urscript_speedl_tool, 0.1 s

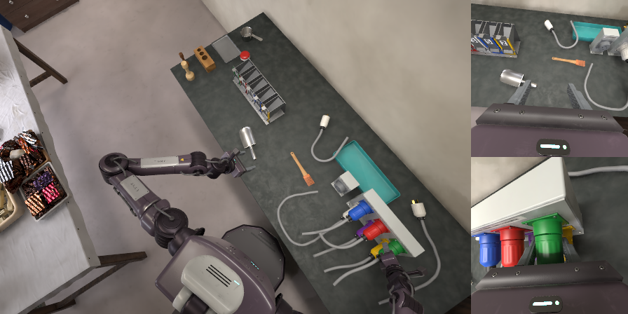R 487 1239 -50, 22 79 57, 48 42 -77, 49. L -96 1113 336, 56 75 36, 53 0 -85, 74. Base. Camera 1393, -13 94 30, 99 13 0

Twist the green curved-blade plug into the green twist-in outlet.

speedl(in_tool([-0.053, 0.008, -0.008, 0.04, -0.10, 0.06]), a=5) # right
rq_move(164) # right
speedl(in_tool([0.003, 0.001, 0.005, 0.00, 0.00, 0.00]), a=5) # left
rq_move(84) # left
set_base([0.004, -0.002, 0.01])
